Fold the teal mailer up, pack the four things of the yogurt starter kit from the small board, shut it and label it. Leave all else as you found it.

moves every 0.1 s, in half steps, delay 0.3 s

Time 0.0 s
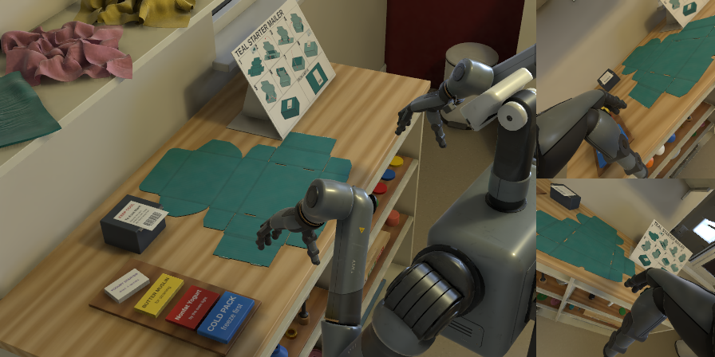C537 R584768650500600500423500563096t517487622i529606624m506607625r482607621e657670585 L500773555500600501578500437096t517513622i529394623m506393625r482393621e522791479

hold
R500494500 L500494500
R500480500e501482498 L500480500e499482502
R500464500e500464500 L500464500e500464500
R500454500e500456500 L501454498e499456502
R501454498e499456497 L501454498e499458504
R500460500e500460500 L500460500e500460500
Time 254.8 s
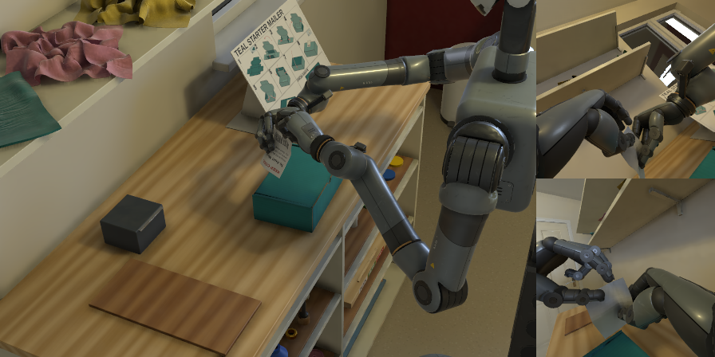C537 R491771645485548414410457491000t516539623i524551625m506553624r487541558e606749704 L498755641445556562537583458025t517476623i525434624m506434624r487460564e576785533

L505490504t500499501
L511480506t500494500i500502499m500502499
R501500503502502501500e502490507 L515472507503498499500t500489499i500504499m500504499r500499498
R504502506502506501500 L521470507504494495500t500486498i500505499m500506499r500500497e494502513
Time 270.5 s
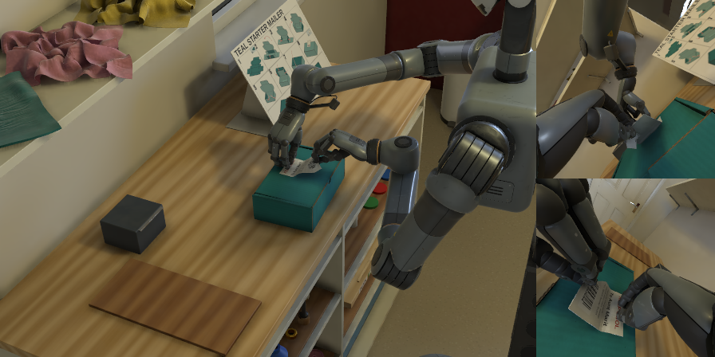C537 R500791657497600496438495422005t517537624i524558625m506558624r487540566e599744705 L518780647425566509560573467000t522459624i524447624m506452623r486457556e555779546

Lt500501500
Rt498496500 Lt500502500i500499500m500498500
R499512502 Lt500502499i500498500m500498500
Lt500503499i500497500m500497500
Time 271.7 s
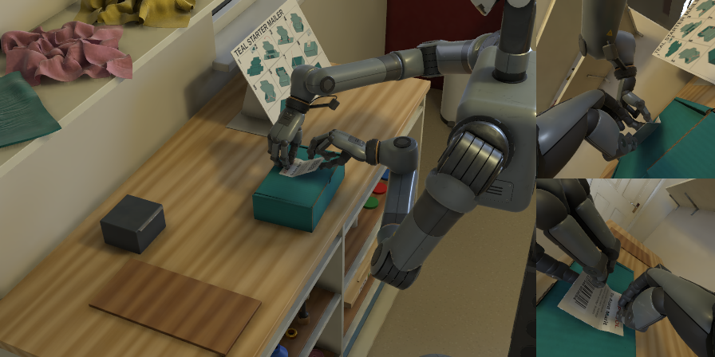C537 R500791657497600496438495422005t518536623i524558625m506558624r487540566e599744704 L517780647425566509560573467024t517476623i525436624m506436625r487460565e555779546

Lt498497500
Rt497495501 Lt498497500
Rt497494501 Lt499497500
L505502497t501498500
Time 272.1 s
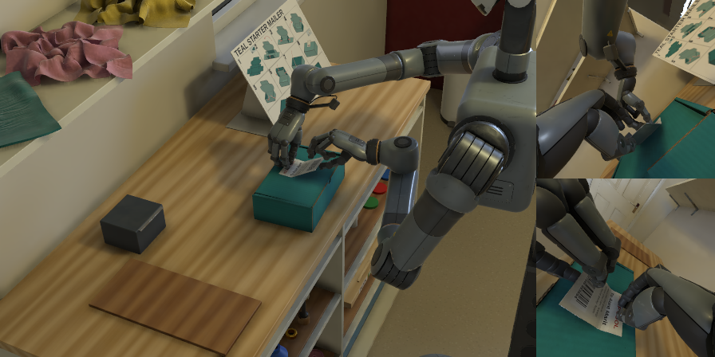C537 R500791657497600496438495422005t517537624i524558625m506558624r487540566e599744704 L518780647425565509560573467021t515473623i525436624m506435625r487460567e555779546

L512504495t503499501
Rt497494500 L521504492t502500501i500499500m500499500
L529504488e505504491
L533498483
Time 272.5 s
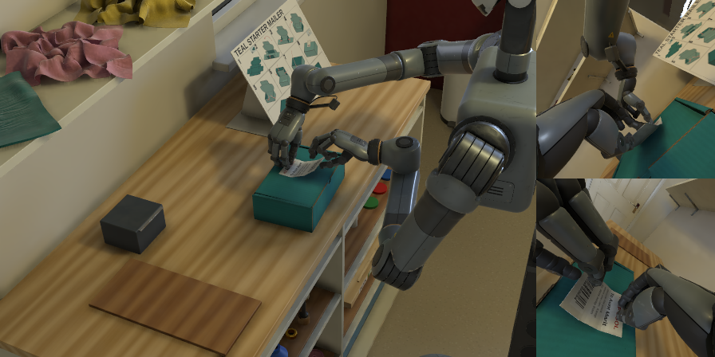C537 R500791656497600496438495422005t517536624i524558625m506558624r487540566e599744704 L520780646425565509560573467019t516471623i525436624m506435625r487460567e556779545

L532488479
L524488483
hold
hold
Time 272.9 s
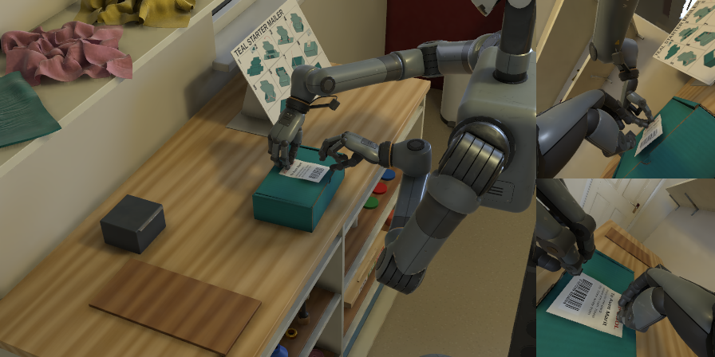C537 R500791656497600496438495422006t517535623i524558625m506558624r487540566e599744704 L527779642425565509560573467020t516471624i525435624m506435625r487460567e558780543

L497500503
Rt498494502
L495496484506506496500t501505500i500495500m500495500
L486490451517516487500t501507500i501493500m500493500
L476484423525524481500
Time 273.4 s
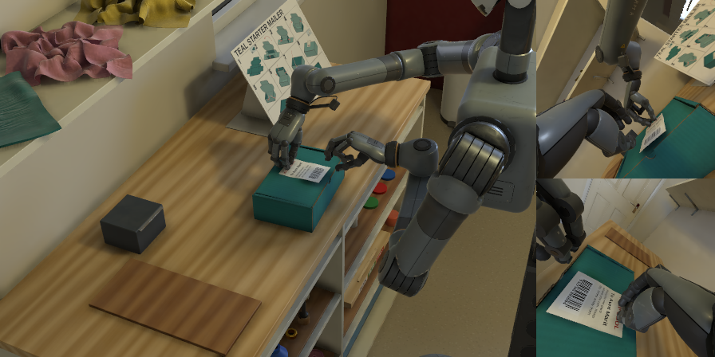C537 R500791656497600496438495422006t517536623i524558625m506558624r487540566e599744704 L528778641425566509560573467020t516471624i525435624m506435625r487460567e558781542

L472480409528528479500e477444343
L472478405530528478500e481414330
L472478405533528477500e494380330
L472480409530528478500
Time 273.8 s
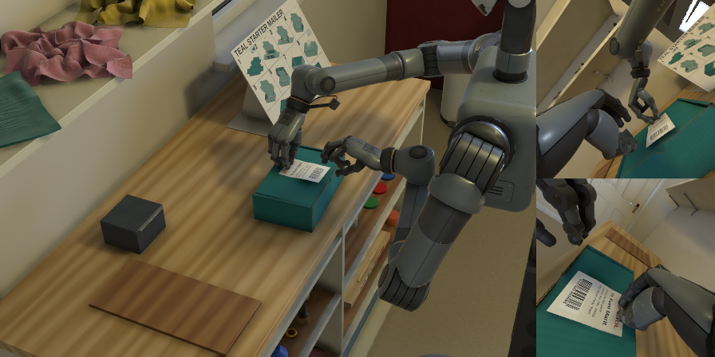C537 R500791656497600496438495422005t517536624i524558625m506558624r487540566e599744704 L525775630434570528563571468033t517478624i526428624m506428625r487460567e555774517

L474482418527526481500
L483490442519518485500
L493500477509508492500
L496502499
